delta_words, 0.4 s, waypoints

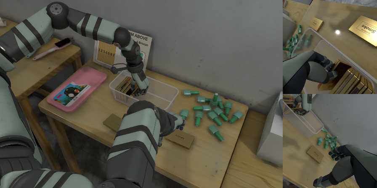R 76 635 455, 3 100 2, 61 -3 79, 72, tips 12 -3 104, 17 81 105, 3 82 105, -11 82 102. L -32 738 744, -31 92 23, -76 -39 52, 7, tips 13 -30 104, 18 -49 106, 3 -49 105, -11 -48 103. Base. Camera 795, -1 71 70, 100 1 0

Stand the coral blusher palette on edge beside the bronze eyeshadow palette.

R right 0 open 1t500500500i500500500m500499500r500500500 L right 0 open 3t500501500i501498500m500499500r501498500 B500500500
